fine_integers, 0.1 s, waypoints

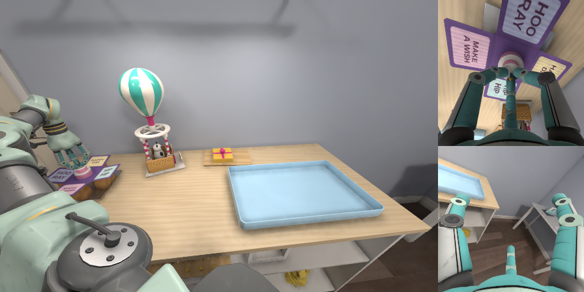R 344 -426 300, 94 31 -13, 31 -95 2, 142, tips 0 -82 147, 71 41 147, -71 41 147. L 45 833 129, 0 0 -100, -13 99 0, 11, tips 0 14 146, 12 -7 145, -11 -7 146. Base. Head 43 31. Camera 88 62 513, 63 58 -52, 68 -74 0
34430,-42592,29953,-21893,-3672,-19347,14210,0,-8182,14668,7070,4080,14674,-7071,4081,14673,4505,83290,12937,-2063,31341,-53,1119,0,1362,14559,1207,-704,14540,-1130,-681,14562,0,0,0,7432,5404

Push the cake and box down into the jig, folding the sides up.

34429,-42574,29970,-21878,-3666,-19362,14210,0,-8180,14669,7068,4079,14675,-7068,4079,14675,4505,83290,10437,-2066,31364,94,0,0,662,14259,307,-204,14040,-230,-181,14062,-13,-1,-1,7356,5422
